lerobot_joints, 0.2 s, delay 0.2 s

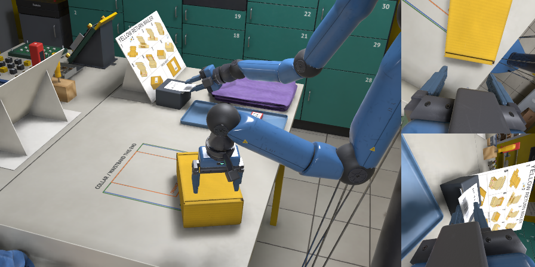R joints 41 20 55 57 -27 -156, 617 -568 91, 85 -24 -47, 45 -12 88, 26. L joints 1 6 108 13 -111 -74, 469 178 162, 5 -20 -98, -98 -22 0, 94. Torso joints 817. Base. Camera 438 1120 877, 7 -86 -51, -100 -9 2
{"right_j1.pos": 40.8, "right_j2.pos": 20.4, "right_j3.pos": 54.7, "right_j4.pos": 56.8, "right_j5.pos": -26.9, "right_j6.pos": -156.2, "right_grip.pos": 28, "left_j1.pos": 1.1, "left_j2.pos": 5.9, "left_j3.pos": 108.4, "left_j4.pos": 12.6, "left_j5.pos": -111.3, "left_j6.pos": -73.8, "left_grip.pos": 100, "t1.pos": 816.7, "forward.pos": 0.0, "left.pos": 0.0, "turn_left.pos": 0.0}

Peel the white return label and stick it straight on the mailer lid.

{"right_j1.pos": 40.9, "right_j2.pos": 20.4, "right_j3.pos": 54.7, "right_j4.pos": 56.7, "right_j5.pos": -27.0, "right_j6.pos": -156.2, "right_grip.pos": 20, "left_j1.pos": 1.1, "left_j2.pos": 5.9, "left_j3.pos": 108.4, "left_j4.pos": 12.6, "left_j5.pos": -111.3, "left_j6.pos": -73.8, "left_grip.pos": 100, "t1.pos": 816.7, "forward.pos": -0.1, "left.pos": 0.0, "turn_left.pos": 0.0}
